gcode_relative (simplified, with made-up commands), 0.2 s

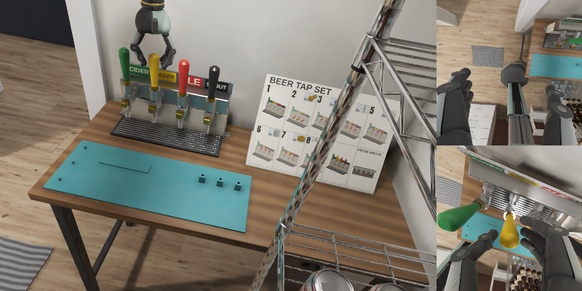R 648 -275 276, -2 0 -100, 42 -91 -1, 39, tips 0 -29 145, 23 27 146, 0 27 147, -23 27 146. L 537 145 543, 0 0 -100, 0 -100 0, 126, tips 0 76 145, 23 -74 147, 0 -74 147, -23 -74 147. Base. Camera -111 -552 671, 75 5 -66, 17 -98 12

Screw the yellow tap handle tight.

T1 G91 G1 X0.0 Y0.0 Z0.0 A0.0 B0.0 C0.0 S36.2
T1 M100 (thumb) 0.0 2.1 0.1
T1 M100 (middle) 0.0 -2.7 0.2
